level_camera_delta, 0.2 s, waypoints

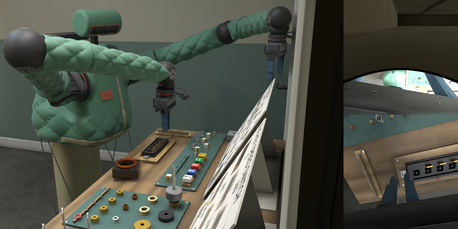R -28 431 1278, 0 100 -1, -31 -1 -95, 16. L 396 244 1341, 0 100 0, -53 0 -85, 110. Camera 491, 0 29 96, 100 1 0

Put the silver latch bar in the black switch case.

R514502551501499500500 L500500500
